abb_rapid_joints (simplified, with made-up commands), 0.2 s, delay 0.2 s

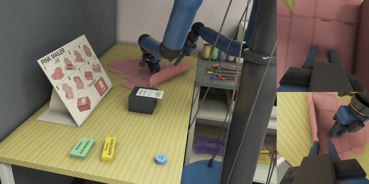R joints -9 -6 111 25 -84 -101, 448 -64 95, 27 47 -84, 87 26 42, 28. L joints -16 18 70 25 -75 -67, 540 -12 20, 10 -45 -89, -98 -18 -1, 40. Torso joints 697. Base. Camera -668 979 617, 73 -53 -43, -57 -82 3
T_ROB_R: MoveAbsJ [-8.6,-5.8,110.5,25.1,-84.0,-100.9], v10, fine, tool0;
T_ROB_R: g_MoveTo 28.4;
T_ROB_L: MoveAbsJ [-15.9,17.7,69.7,25.1,-75.4,-67.5], v10, fine, tool0;
T_ROB_L: g_MoveTo 39.8;
Set_torso [697.0];
Set_base [0.0,0.0,0.0];

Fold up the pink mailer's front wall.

T_ROB_R: MoveAbsJ [-8.9,-0.9,99.6,25.3,-79.0,-102.9], v300, fine, tool0;
T_ROB_R: g_MoveTo 20.5;
T_ROB_L: MoveAbsJ [-16.1,18.0,67.4,24.9,-74.2,-68.2], v50, fine, tool0;
T_ROB_L: g_MoveTo 40.5;
Set_torso [695.2];
